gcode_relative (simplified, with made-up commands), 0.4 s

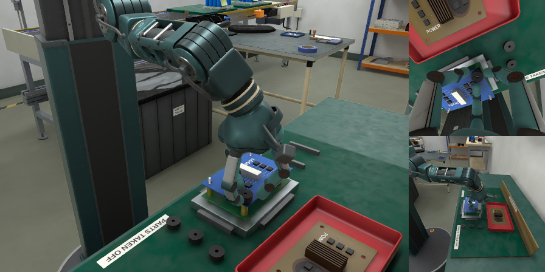R 497 71 86, 0 1 -100, -64 -77 0, 32, tips 0 -25 151, 20 12 151, -20 12 150. Base. Camera 849 -243 428, -75 49 -46, 55 84 0

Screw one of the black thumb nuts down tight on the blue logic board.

G91 G1 X0.4 Y0.4 Z1.2 A0.0 B-0.2 C39.5 S36.1
M100 (thumb) 0.0 1.0 0.7
M100 (index) -0.2 -1.0 1.3
M100 (middle) -1.4 0.8 1.5
